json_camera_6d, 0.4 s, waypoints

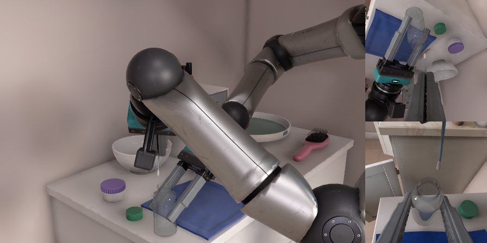R -35 163 751, -60 74 -31, -65 -22 73, 43. L -41 48 702, -3 45 89, -100 -6 0, 1. Camera 427, 0 -96 -30
{"right": {"position": [-0.035, 0.163, 0.751], "rotation": [-0.472, -0.635, -0.611, -0.650, -0.217, 0.728], "gripper": 0.043}, "left": {"position": [-0.041, 0.048, 0.702], "rotation": [-0.056, 0.888, -0.456, -0.998, -0.063, 0.000], "gripper": 0.001}}

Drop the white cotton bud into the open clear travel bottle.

{"right": {"position": [-0.035, 0.163, 0.751], "rotation": [-0.472, -0.635, -0.611, -0.650, -0.217, 0.728], "gripper": 0.033}, "left": {"position": [-0.041, 0.049, 0.704], "rotation": [0.012, 0.890, -0.457, -1.000, 0.000, -0.026], "gripper": 0.000}}
